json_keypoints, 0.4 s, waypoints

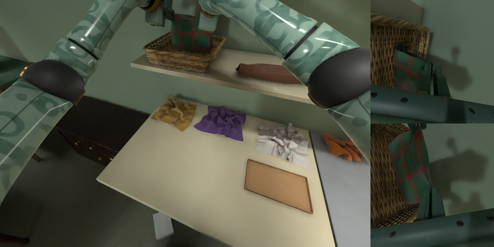R 736 -1 1301, 91 9 -41, 42 -11 90, 3. L 772 126 1302, 86 -26 -43, 41 -12 90, 7. Base. Head 6 46. Camera 137 8 1404, 69 7 -72, 10 -99 0
{"right": {"points": [627.5, -11.6, 1350.0, 731.7, 0.5, 1290.7, 741.1, -2.0, 1311.0]}, "left": {"points": [668.5, 157.7, 1353.4, 777.8, 124.4, 1314.4, 766.7, 127.7, 1289.8]}, "base": [0.0, 0.0, 0.000], "head": [0.101, 0.800]}

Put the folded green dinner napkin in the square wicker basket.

{"right": {"points": [625.0, -10.5, 1351.4, 725.4, 2.0, 1286.2, 735.0, -0.7, 1303.5]}, "left": {"points": [666.3, 157.9, 1355.3, 772.4, 125.6, 1307.6, 759.8, 129.3, 1284.6]}, "base": [0.0, 0.0, 0.001]}
